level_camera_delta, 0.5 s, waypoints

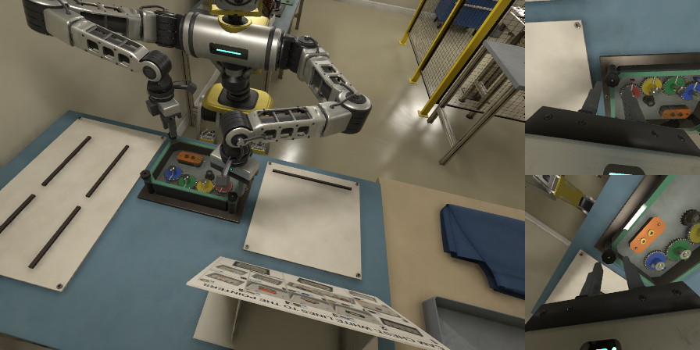R -232 580 630, 0 100 0, 63 0 -78, 36. L -17 581 420, 0 100 0, -88 0 47, 36. Base. Camera 692, 8 77 63, 99 -11 0

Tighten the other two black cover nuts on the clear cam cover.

R491497460500378501500 L510497544500378500500 B500500500
